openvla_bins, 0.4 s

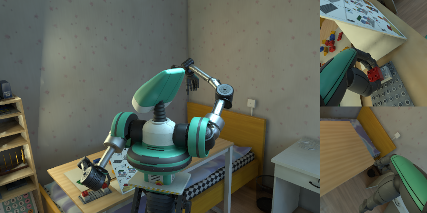R 201 -104 1728, 4 96 27, 36 -27 90, 96, tips 15 -12 123, 21 106 124, 4 106 125, -13 107 122, -28 104 102. L -362 510 1659, 6 96 26, -77 21 -61, 26, tips 14 -27 124, 24 -68 125, 6 -68 125, -10 -43 56, -22 -42 51. Base. Camera 971, -4 -96 -27

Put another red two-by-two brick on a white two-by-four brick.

128 128 128 128 128 128 255 128 128 128 128 128 128 128 128 128 128 128 128 128 128 128 128 134 130 128 128 128 28 128 128 128 128 128 128 128 128 128 128 128 128 128 128 128 128 128 128
